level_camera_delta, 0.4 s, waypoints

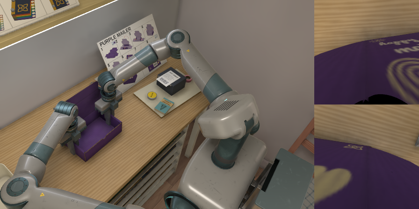R -125 1080 879, 1 100 0, 62 0 79, 9. L -258 1082 704, 1 100 0, 62 0 78, 9. Base. Camera 1097, 7 73 68, 100 -10 0

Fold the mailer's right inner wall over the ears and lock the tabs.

R425501523500496500495 L430502517500495501495 B500500500
